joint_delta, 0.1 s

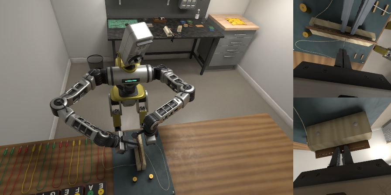R joints 93 41 -102 92 -39 43 116, 486 -26 956, 1 82 -58, -100 1 0, 14. L joints 103 17 -99 80 -77 87 -29, 487 46 964, 0 -1 -100, -100 2 0, 1. Torso joints 366. Base. Camera 915 -106 1808, -67 19 -72, 20 98 7

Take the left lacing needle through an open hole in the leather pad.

L499493501495500500502499 B500500500
